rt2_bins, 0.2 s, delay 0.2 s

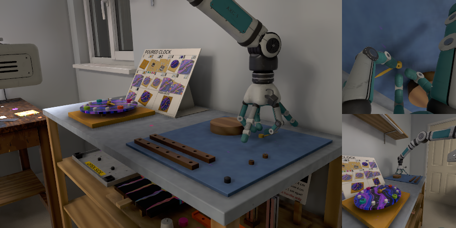R 722 -224 23, 0 0 -100, 7 100 0, 23, tips 0 -20 133, 113 -37 129, 11 16 133, -12 16 132, -111 -36 130. Base. Camera 19 -708 295, 59 77 -24, 79 -61 -4

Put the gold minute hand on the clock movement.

0 128 128 125 128 128 128 218 128 128 128 128 128 128 128 128 128 128 128 128 128 128 128 128 128 128
